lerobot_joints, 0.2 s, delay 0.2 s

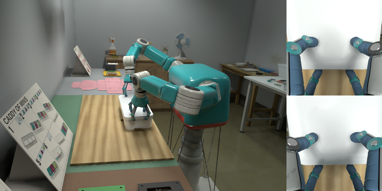R joints 115 63 -96 117 119 -60 113, 400 -121 882, -5 27 -96, 71 -67 -23, 74, tips 0 -44 123, 45 0 123, 0 43 123, -41 0 123. L joints 84 75 -63 123 -70 75 -67, 391 196 874, -4 -32 -95, -68 -69 26, 74, tips 0 45 124, 44 0 123, 0 -42 123, -41 0 123. Torso joints 283. Base. Camera 569 1295 1323, -17 -94 -30, -99 16 5
{"right_j1.pos": 115.5, "right_j2.pos": 62.8, "right_j3.pos": -96.2, "right_j4.pos": 117.1, "right_j5.pos": 119.4, "right_j6.pos": -60.4, "right_j7.pos": 113.0, "right_grip.pos": 59, "right_thumb_x.pos": 0.0, "right_thumb_y.pos": -44.3, "right_thumb_z.pos": 122.8, "right_index_x.pos": 44.5, "right_index_y.pos": 0.0, "right_index_z.pos": 123.0, "right_middle_x.pos": 0.0, "right_middle_y.pos": 43.0, "right_middle_z.pos": 123.0, "right_ring_x.pos": -40.5, "right_ring_y.pos": 0.0, "right_ring_z.pos": 123.0, "left_j1.pos": 84.4, "left_j2.pos": 75.1, "left_j3.pos": -63.1, "left_j4.pos": 122.7, "left_j5.pos": -69.6, "left_j6.pos": 75.5, "left_j7.pos": -67.0, "left_grip.pos": 58, "left_thumb_x.pos": 0.0, "left_thumb_y.pos": 44.7, "left_thumb_z.pos": 123.5, "left_index_x.pos": 44.1, "left_index_y.pos": 0.0, "left_index_z.pos": 122.8, "left_middle_x.pos": 0.0, "left_middle_y.pos": -42.4, "left_middle_z.pos": 123.2, "left_ring_x.pos": -40.8, "left_ring_y.pos": 0.0, "left_ring_z.pos": 123.1, "t1.pos": 283.5, "forward.pos": 0.0, "left.pos": 0.0, "turn_left.pos": 0.0}

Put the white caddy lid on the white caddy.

{"right_j1.pos": 114.5, "right_j2.pos": 62.3, "right_j3.pos": -96.7, "right_j4.pos": 117.2, "right_j5.pos": 118.4, "right_j6.pos": -59.7, "right_j7.pos": 113.2, "right_grip.pos": 60, "right_thumb_x.pos": 0.0, "right_thumb_y.pos": -44.5, "right_thumb_z.pos": 122.8, "right_index_x.pos": 44.3, "right_index_y.pos": 0.0, "right_index_z.pos": 123.4, "right_middle_x.pos": 0.0, "right_middle_y.pos": 43.7, "right_middle_z.pos": 123.1, "right_ring_x.pos": -43.7, "right_ring_y.pos": 0.0, "right_ring_z.pos": 123.0, "left_j1.pos": 83.5, "left_j2.pos": 74.8, "left_j3.pos": -63.6, "left_j4.pos": 122.9, "left_j5.pos": -70.5, "left_j6.pos": 74.9, "left_j7.pos": -67.0, "left_grip.pos": 60, "left_thumb_x.pos": 0.0, "left_thumb_y.pos": 44.6, "left_thumb_z.pos": 123.5, "left_index_x.pos": 44.5, "left_index_y.pos": 0.0, "left_index_z.pos": 123.0, "left_middle_x.pos": 0.0, "left_middle_y.pos": -44.5, "left_middle_z.pos": 123.1, "left_ring_x.pos": -44.1, "left_ring_y.pos": 0.0, "left_ring_z.pos": 123.1, "t1.pos": 282.9, "forward.pos": -0.2, "left.pos": 0.0, "turn_left.pos": 0.0}
